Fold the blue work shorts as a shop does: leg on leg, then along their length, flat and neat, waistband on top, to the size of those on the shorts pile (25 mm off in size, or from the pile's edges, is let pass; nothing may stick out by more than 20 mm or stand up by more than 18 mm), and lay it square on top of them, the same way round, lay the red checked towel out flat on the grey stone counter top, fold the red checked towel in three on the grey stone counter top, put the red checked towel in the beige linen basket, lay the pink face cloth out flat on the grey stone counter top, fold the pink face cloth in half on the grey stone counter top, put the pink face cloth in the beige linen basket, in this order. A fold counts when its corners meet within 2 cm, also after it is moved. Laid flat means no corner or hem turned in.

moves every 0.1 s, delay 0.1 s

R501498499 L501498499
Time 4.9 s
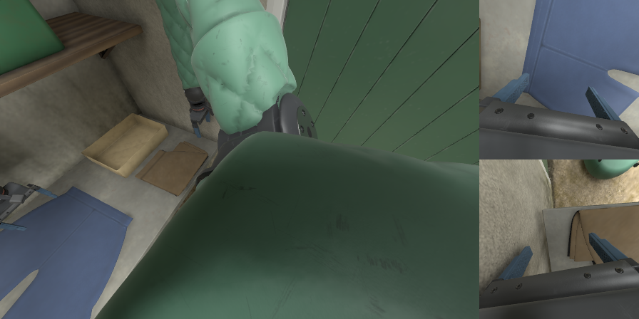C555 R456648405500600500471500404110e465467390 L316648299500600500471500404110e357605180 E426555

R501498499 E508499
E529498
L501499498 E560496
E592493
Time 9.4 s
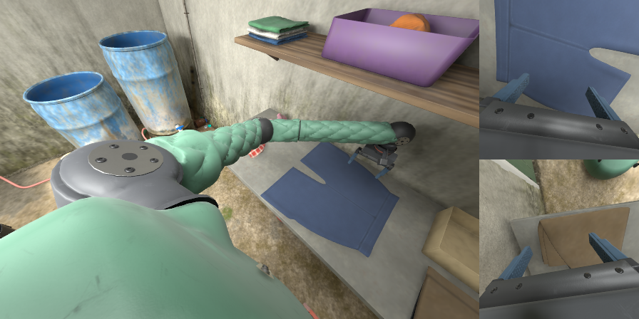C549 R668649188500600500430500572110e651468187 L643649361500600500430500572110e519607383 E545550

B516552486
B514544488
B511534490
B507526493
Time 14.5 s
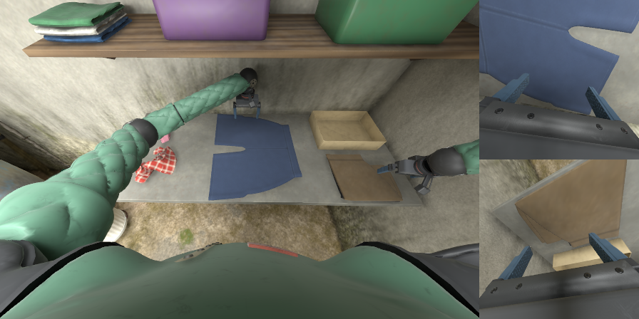C555 R664646334517592534404509525110e670478267 L511648428500600500400500502110e406605356 E500555

R502502503504507497500e523533476
R501504502503507497500e522537478
R497505502502506498500e522540478
R494506502501506499500e521543479
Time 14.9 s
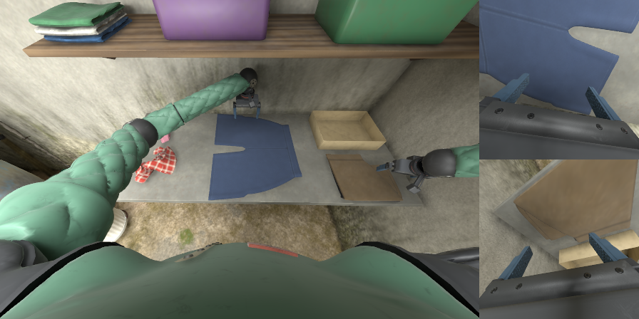C555 R666647336525589537407511536110e679490254 L510648428500600500400500502110e406605356 E500555

R491507503500505499500e520546480
R488507503499504500500e517549484
R484507504498504501500e516551485
R481507504497503501500e514554488
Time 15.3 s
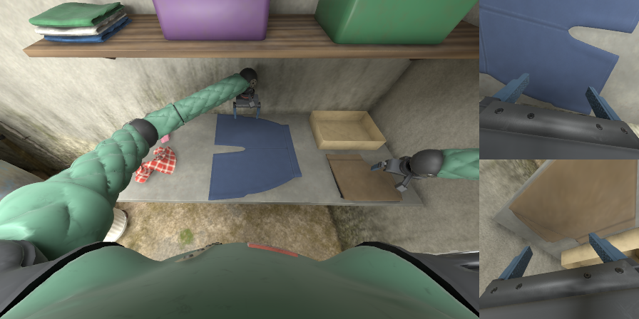C555 R662651338528589535410512543110e687507244 L510648428500600500400500502110e406605356 E500555

R477508505496502501500e513555491
R475506506496501502500e510555494
R472505506496500503500e507556497
R469504507495499503500e506557499
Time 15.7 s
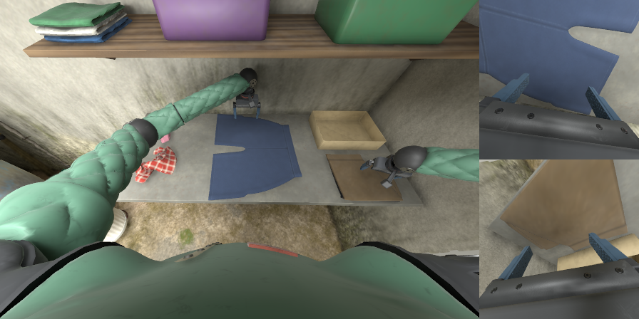C555 R653655341527592529412512545110e691526240 L510648428500600500400500502110e406605356 E500555

R467503508494498503500
R465502508494497504500
R465500508494497504500
R465497508494496504500
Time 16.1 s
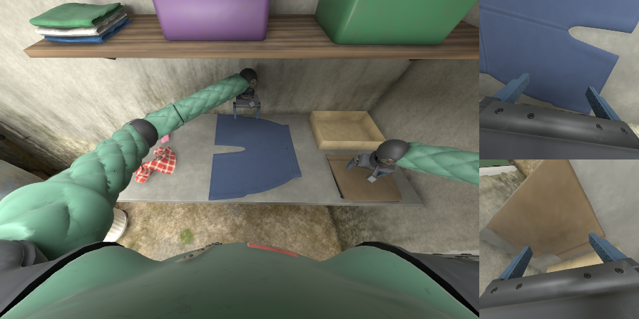C555 R640657345521595522410511542110e693547241 L510648428500600500400500502110e406606356 E500555

R464496508495494504500e495546515
R464494508495493504500e494541518
R464492508495493504500
R466492507494493504500
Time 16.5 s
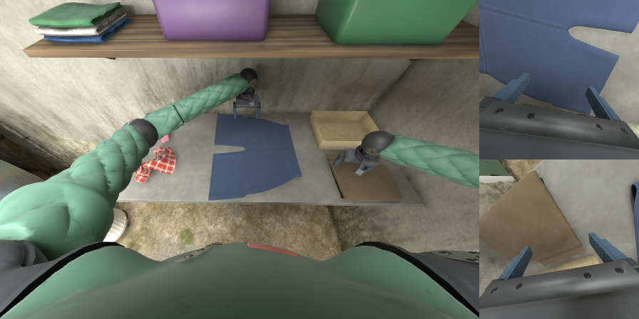C555 R624656349514598515406508533110e691564246 L510648428500600500400500502110e406605356 E500555

R467491507495493504500
R469489506496493503500e490531522
R470489504496493503500e490527522
R472488504496492503500e489526522
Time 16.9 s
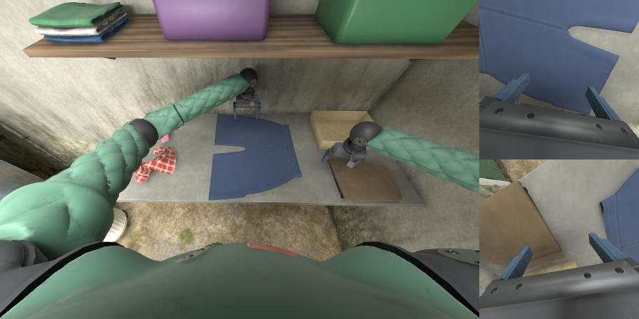C555 R612653352508599509403505524110e688577253 L511648428500600500400500502110e406605356 E500555

R476489504497493502500e489523521
R478490503497494502500
R479490502497494502500
R482490502498495501500
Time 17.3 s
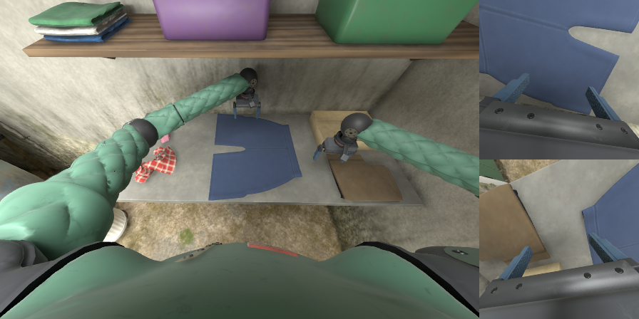C555 R601649355503600504401503513110e685585261 L511648428500600500400500502110e407605356 E500555

R485491502498495501500
R488493501498496501500
R491494500499497501500
R493495500
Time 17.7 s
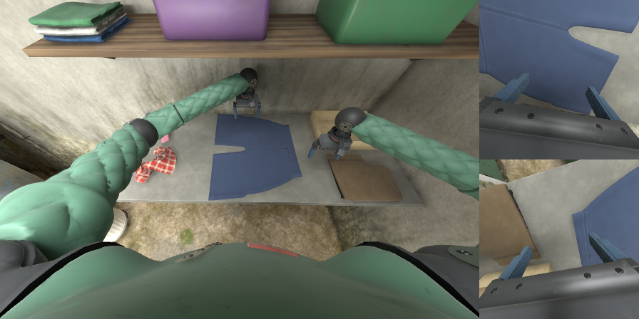C555 R594645356501600500400501504110e682590266 L511648427500600500400500502110e407605356 E500555

R496496499500499500500
hold
hold
R499499499
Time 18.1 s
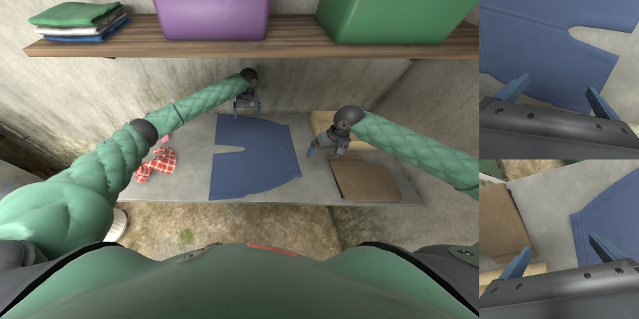C555 R592644356500600500400500502110e682591267 L511648427500600500400500502110e407605356 E500555

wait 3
R498498498
R497497498
hold
hold
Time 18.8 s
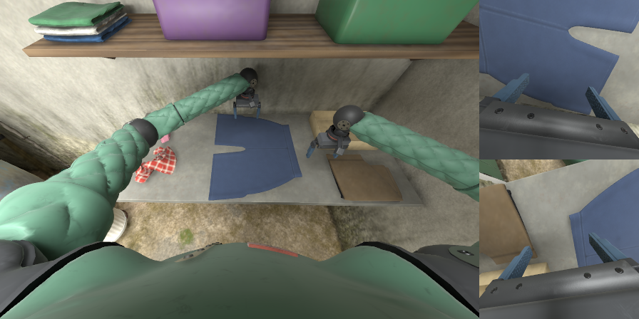C555 R592644356500600500400500502110e682591268 L511648427500600500400500502110e407605356 E500555

R497501508500500500497 L494501502501500500497
R495504519500500500490 L489503507502500500490
R492508530 L484507512503500500500
R491509538500500500491 L481508515504500500493
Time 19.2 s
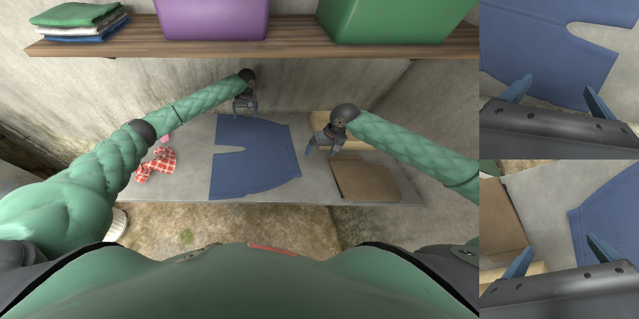C555 R590645362500600500400500502100e679594271 L508649430500600502400500502100e405605356 E500555

R490511542 L480509517505500500500
R490511542501500500493 L479509517505500500494
R490511541 L479509516505500500500
R490510542501500499493 L479508515505500499493
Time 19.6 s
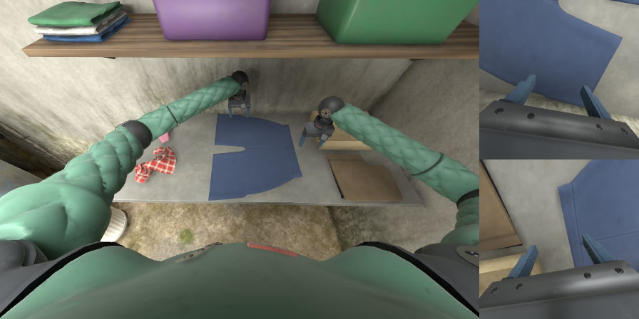C555 R587650378499600499400500502086e671604283 L501653436500600507400499502087e401606354 E500555

R490510542 L479508516505500499500
R490510542501500500494e472512534 L479509517505500500493
R490511542 L479509517505500500500
R490511542501500500493 L480508516505500500494
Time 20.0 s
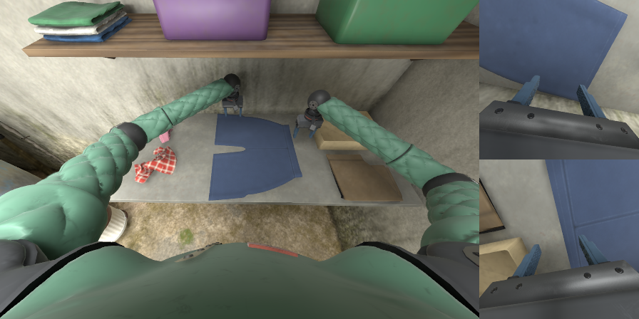C555 R584656399500600499400500502073e660611296 L491659445500599515400500502073e397606352 E500555

R490511542 L480508516505500500500e498499500
R490510541501500500493 L480508516505500500493
R490510541 L479508516505500500500
R490510542501500499494 L479509516505500500493
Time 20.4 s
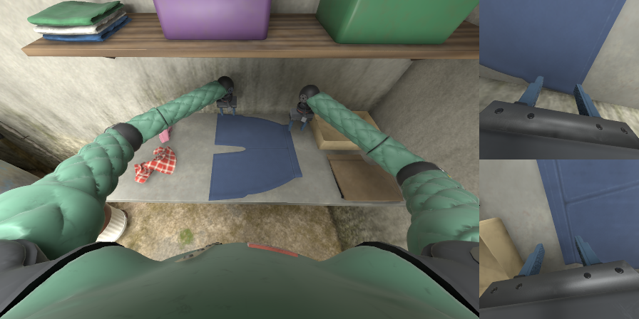C555 R580661415499600499400499502059e649614309 L484662452500598521400500502060e393606350 E500555

R490511541 L479509516505500500500
R491510540501500500496 L481508515505500500497
R492508534 L483507513504500500500
R495504522e476496522 L488504509503500500500
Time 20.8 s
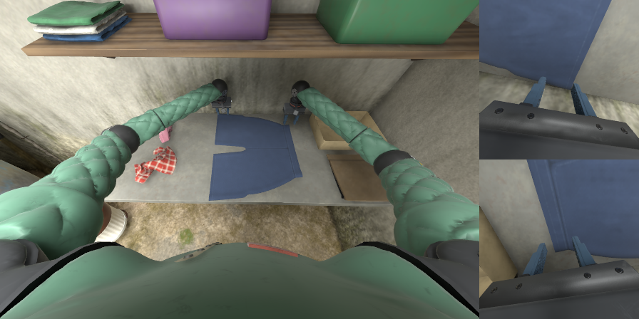C555 R577667436500600499400500502049e636615321 L475667460500596529400500502050e391607348 E500555

R497501511 L494501503
L498499499
hold
R500498499
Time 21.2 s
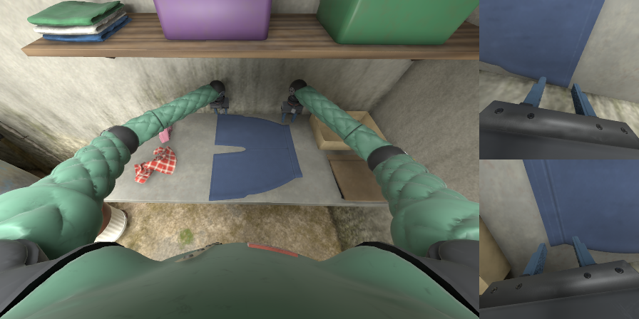C555 R576669440500600500400500502049e632614325 L473669462500595531400500502050e390607348 E500555

hold
hold
L499498499
L498497498
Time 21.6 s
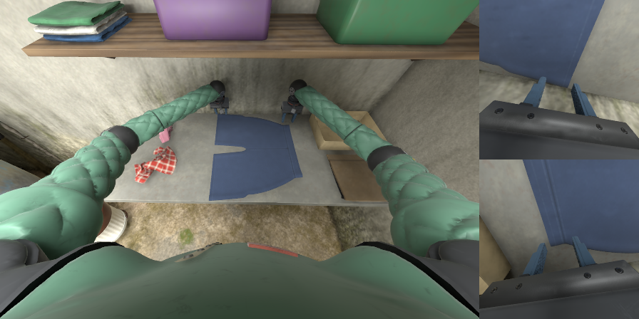C555 R576669440500600500400500502049e632614325 L473669462500595531400500502050e390607348 E500555

hold
hold
L500498499
hold
R499500500 L499500500
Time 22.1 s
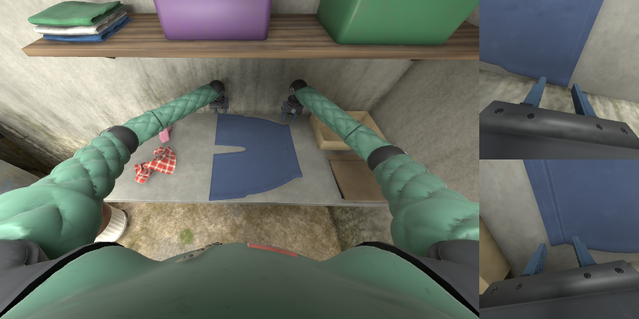C555 R576669440500600500400500502049e632614325 L472668462500595531400500502050e390607348 E500555

R499502501 L498503503
R499505502 L498506506
R500508503 L498508509
R500510503500500500497 L497510510501500500497
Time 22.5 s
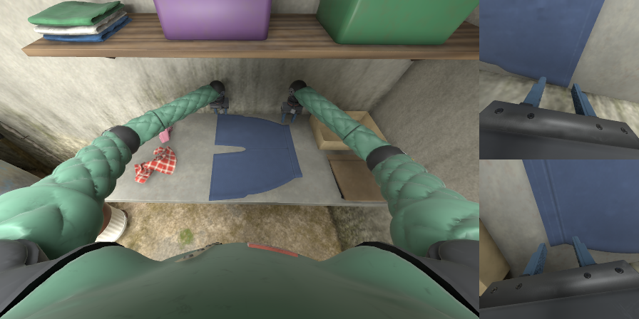C555 R576670441500600500400500502049e631615326 L472670464500595531400500502050e391608348 E500555

R499511503 L497511510
R498511503 L498511510
R499512503 L498511510500499499500
R500512503 L497512509
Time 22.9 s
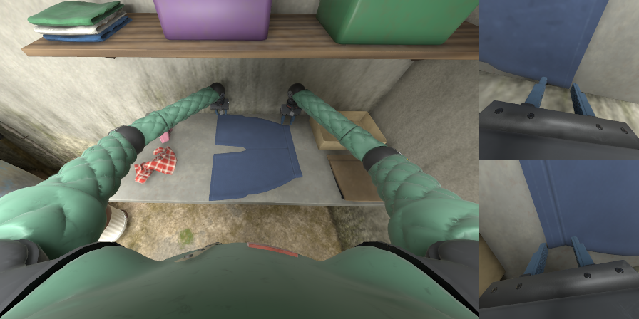C555 R576676443500600500400500502046e629616327 L472676469500595531400500502047e396609349 E500555

R500513501 L498513506e521501507
R499513499 L499512504
R499510499 L499508502
R499505499 L499505499
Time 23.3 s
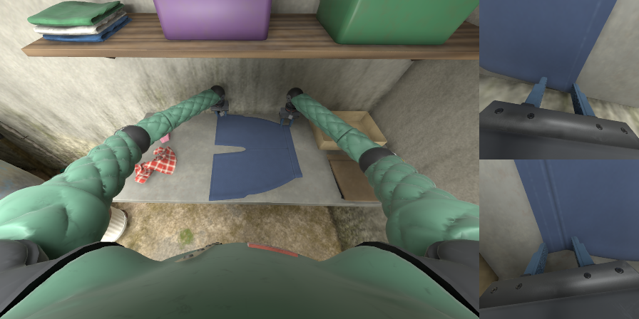C555 R576682444500600500400500502046e627618326 L471681472501595531400500501047e400609350 E500555

R499500499500500500497 L499501499500500500497
hold
hold
hold
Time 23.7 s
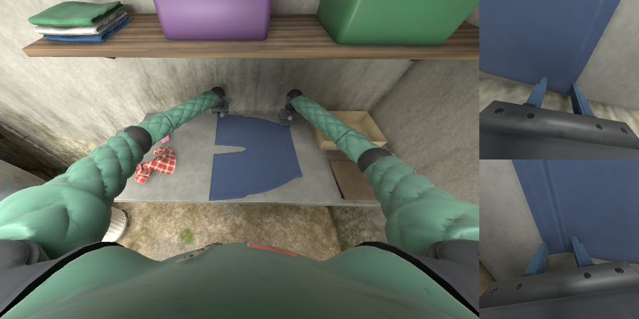C555 R576684444500600500400500502045e626619327 L471684473501595531400500501044e401610351 E500555

hold
hold
R498500499500500500496 L500500499501500500495
R498500499500500500490 L501500499501500500490
R497500499 L501500499
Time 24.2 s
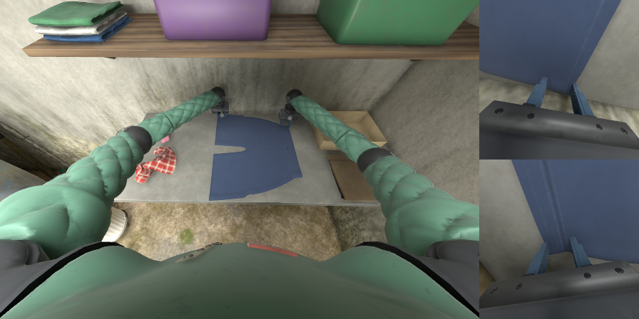C555 R576684444500600500400500502040e626619327 L471684473500595531400500501044e401610351 E500555

R497500499500500500493 L502500499500500499490
R496500499 L503500499500500499493
R496500499500500500493 L503500499500500500490
R495500499 L503500499
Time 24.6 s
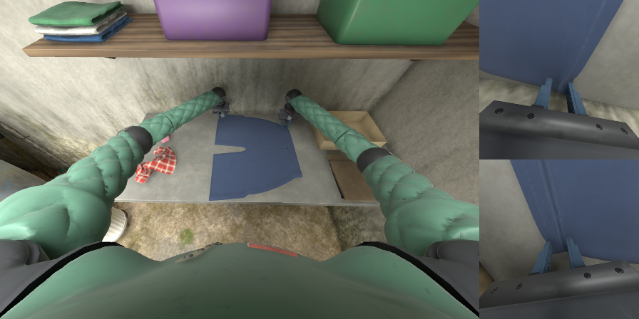C555 R575684444500600500400500502023e625619328 L472684473501595532400500501024e401610351 E500555

R496501499500500500494 L503500499500500500492
R495501499 L503500499
R496501499501500500493 L502500499500500499494
R496501499 L502500499
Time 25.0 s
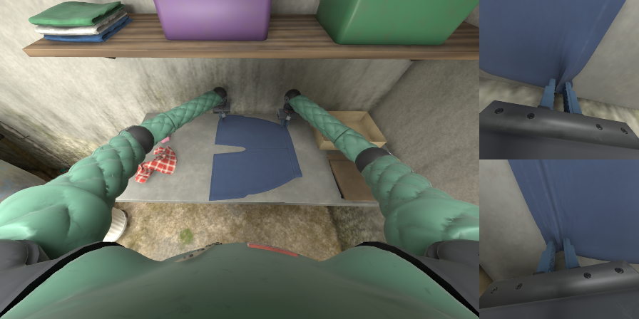C555 R574684445500600499400500502017e625619328 L474684473500595531400500501016e403610351 E500555

R496501499500500500495 L502500499500500500496
R495501499 L503500499
R496500498 L502500499500500500495
R496500498 L502500499
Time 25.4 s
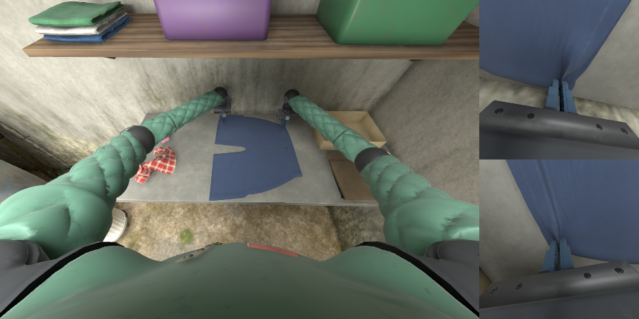C555 R573684445500600500400500502005e624619328 L475684473500595531400500501005e403610351 E500555

R496501499 L502500499
R495501499 L502500499
L502500499
hold
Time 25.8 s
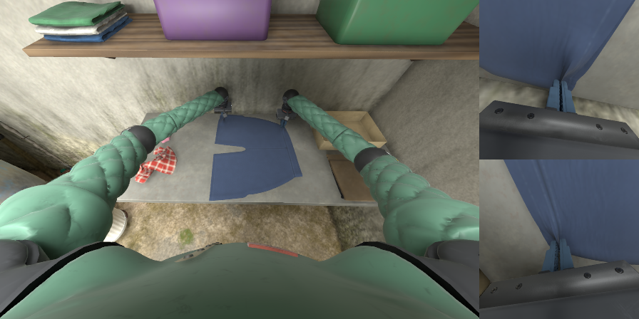C555 R572684445500600500400500502005e624620328 L476684473500595531400500501002e404610352 E500555

hold
hold
R497496498500496502500 L500494498499504498500
R498492498500493504500 L500487498499508497500
R499487498501489507500 L499479497499511496500
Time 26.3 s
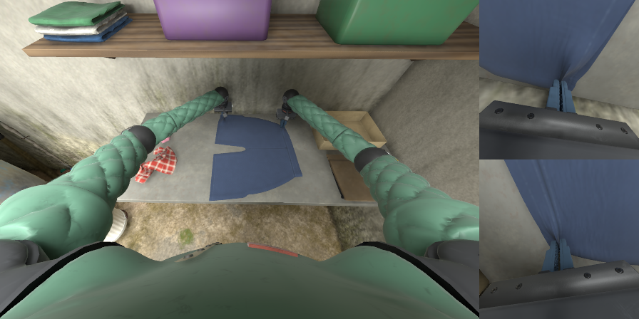C555 R572684445500600500400500501005e624619328 L476684473501595531400500502002e404610352 E500555

R500482496501486509500 L499473494499514496500
R499480494502485509500 L500471491499516495500
R499481493502485509500 L499471490499517495500e492491502
R500482492503485509495 L499472488499517495500
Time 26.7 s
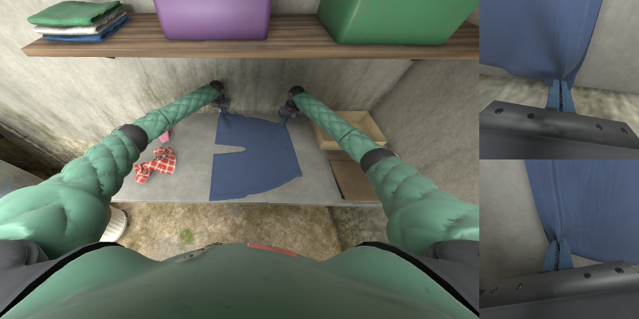C555 R571678443488599500403488480005e629618325 L476673470513595528403507523002e397608350 E500555

R499483491503485509500e506496498 L499473486500516495500
R500483490503485509500 L500474484501516495500
R500482489504485509500 L499474482502516495500
R499484486505484509500 L499475479502517494500
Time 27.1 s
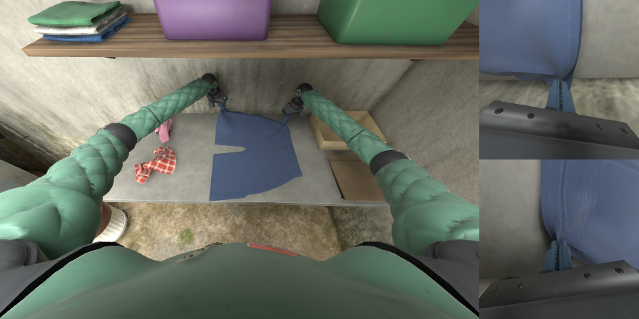C555 R571672440476597501411478461003e635617321 L476663466524594523411512544002e388605348 E500555

R499483485505484509500 L498475477502517495500
R499484484506485508500 L499476474503516495500
R500485483506485507500 L500477472504516495500
R499485481506485507500 L499479470504516495500e484500491
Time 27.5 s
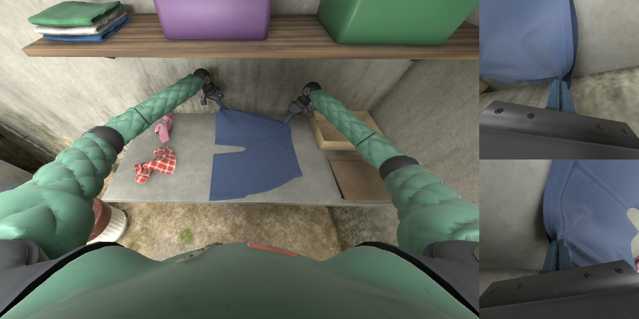C555 R572664434462592501428471437003e641617315 L476651455538591519428517567002e378604343 E500555

R500486480507485507500 L499479468505516496500
R500487479508485507500 L499481466505516496500
R500487478508485506500 L500482465505516496500
R499489477508485505500 L500484463506515497500
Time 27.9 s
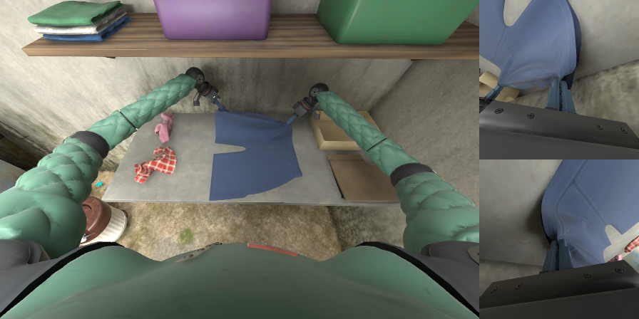C555 R572659426453588501447473419003e648617308 L476643442548587515447515583002e367604337 E500555

R499490475508485505500 L499485461507516498500
R500491475508486505500 L499487460506516498500
R500491475509486504500 L499489459506515498500e484500486
R500493475509486503500 L500491459507514499500e484499486
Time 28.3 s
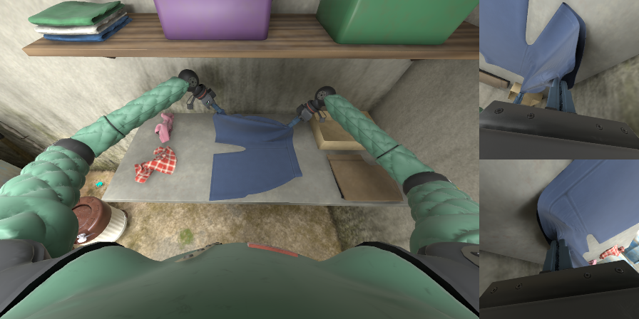C555 R571655416446584501468481407003e654617300 L476637426554583511469508595002e357604330 E500555

R500494475509486502500 L499493460507514499500e486501485
R500495475509486501500 L499495460507514500500e487501485
R500497474509486501500 L499496458507514500500e487500486
R499498474509487501500 L500498458507514501500
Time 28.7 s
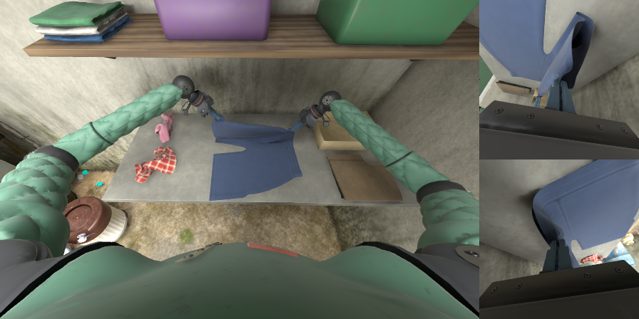C555 R571653405443582501489494401003e660617292 L476634409557582508489497599002e349604322 E500555

R500498475509487500500 L500499460507514501500
R500498480507490499500 L500499468506511501500
R500499485505493499500 L499500477504508501500
R499499492 L499500487
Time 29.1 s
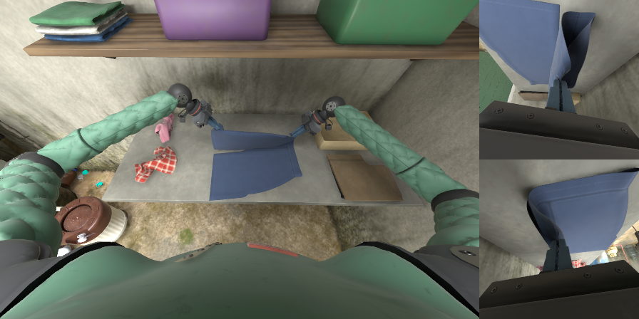C555 R571652396443582501506506400003e665615285 L476633394558582506507488599002e342603316 E500555

R500499498501498500500 L499499496501501500500
R499499500500499500500
hold
hold
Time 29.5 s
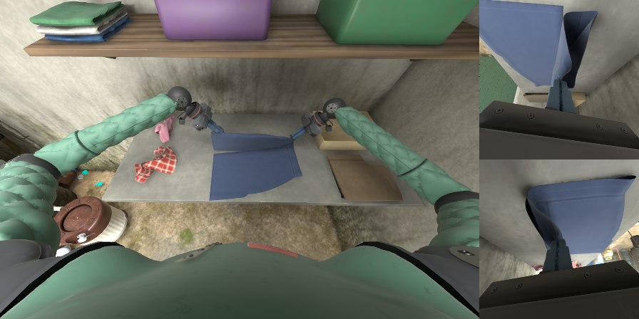C555 R571652394443582501511509401003e665615284 L476634390557582506512485598002e341603315 E500555

R500498498
R501498498
R501498498 L498498498
hold
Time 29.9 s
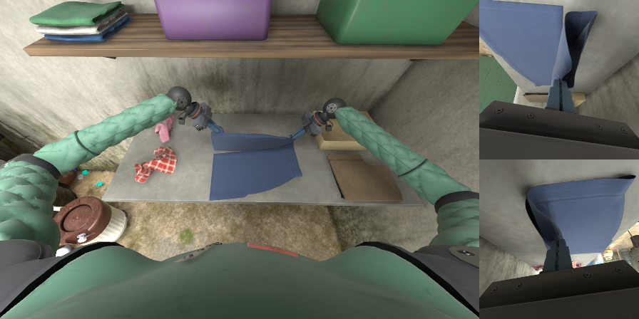C555 R571652394443582501511509401003e666615283 L476634390557582506512485598002e341603314 E500555

L499498499
hold
hold
hold
